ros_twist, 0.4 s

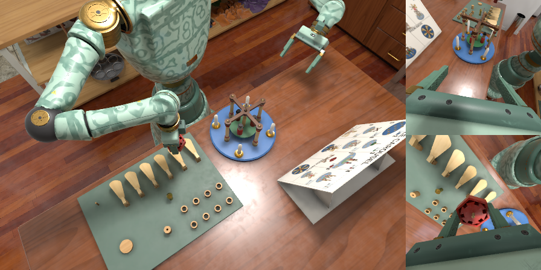R 336 -291 942, 0 0 -100, -70 71 0, 61. L 454 255 944, -6 -77 -63, -100 9 0, 110. Base. Camera 716 -517 1765, -35 33 -88, 75 66 -5

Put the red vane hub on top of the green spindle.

right_twist: {linear: {x: 0.096, y: 0.259, z: 0.078}, angular: {x: 0.00, y: 0.00, z: 0.00}}
right_gripper: {position: 0.051}
left_twist: {linear: {x: 0.000, y: 0.000, z: 0.000}, angular: {x: 0.00, y: 0.00, z: 0.00}}
left_gripper: {position: 0.110}
cmd_vel: {linear: {x: 0.000, y: 0.000}, angular: {z: 0.000}}
